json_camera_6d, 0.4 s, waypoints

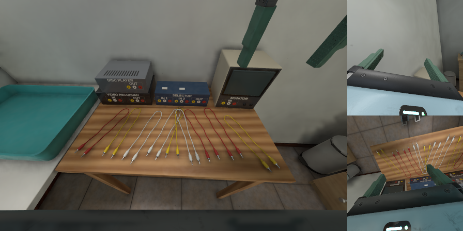R 175 -93 187, 0 66 75, -100 0 0, 110. L -108 -362 200, 79 -59 15, 61 79 -10, 110. Base. Head 0 49. Camera 481, 0 -66 -75
{"right": {"position": [0.175, -0.093, 0.187], "rotation": [0.001, 0.753, -0.658, -1.000, 0.001, 0.000], "gripper": 0.110}, "left": {"position": [-0.108, -0.362, 0.200], "rotation": [0.064, -0.172, -0.983, 0.609, 0.787, -0.098], "gripper": 0.110}, "base": [0.000, 0.000, 0.000], "head": [0.000, 0.852]}

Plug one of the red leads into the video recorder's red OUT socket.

{"right": {"position": [0.175, -0.093, 0.187], "rotation": [0.001, 0.753, -0.658, -1.000, 0.001, 0.000], "gripper": 0.110}, "left": {"position": [-0.180, -0.344, 0.310], "rotation": [0.058, -0.645, -0.762, 0.840, 0.445, -0.312], "gripper": 0.110}, "base": [0.000, 0.000, 0.000], "head": [-0.001, 0.851]}
